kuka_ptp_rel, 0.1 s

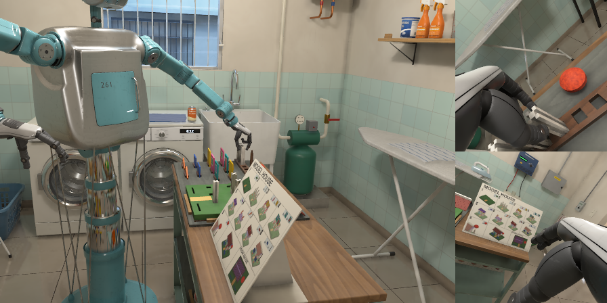R joints -1 113 -49 108 -144 -34 -121, 337 -431 1129, 16 36 -92, 88 38 30, 96, tips 15 -12 123, 21 106 124, 4 106 125. L joints -35 68 3 71 43 -21 55, 252 698 915, 0 0 -100, -69 -72 0, 15, tips 15 -25 124, 15 -67 126, 6 -44 74. Torso joints 495. Base. Camera 1279 -980 1450, -53 80 -27, 83 56 4

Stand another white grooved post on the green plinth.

L: PTP_REL {A1 0.09, A2 -0.21, A3 -0.05, A4 -0.11, A5 -0.15, A6 0.09, A7 -0.06}
L: GRIP(9.1)
L: SET_thumb({thumb_x 0.1, thumb_y -1.7, thumb_z 0.0})
L: SET_index({index_x 0.0, index_y 2.9, index_z 0.1})
